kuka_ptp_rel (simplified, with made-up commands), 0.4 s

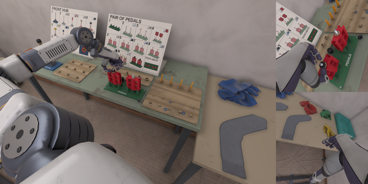R joints 62 101 -41 120 -89 71 -156, 425 -440 255, 0 0 -100, 100 0 0, 96, tips 15 -12 123, 21 106 124, 4 106 125, -13 107 122, -28 104 102. L joints 115 110 -110 103 98 -62 -25, 395 561 106, -1 0 -100, -96 28 1, 13, tips 17 -27 106, 17 -67 108, 6 -44 74, -10 -41 66, -22 -40 59. Torso joints 678. Base. Head 47 46. Camera 104 59 535, 47 51 -72, 74 -68 0

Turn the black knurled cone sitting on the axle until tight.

R: PTP_REL {A1 -0.06, A2 0.04, A3 -0.12, A4 0.11, A5 -0.10, A6 -0.17, A7 0.09}
L: PTP_REL {A1 0.18, A2 1.24, A3 -1.57, A4 12.99, A5 -32.88, A6 -4.73, A7 56.92}
SET_torso({t1 1.1})
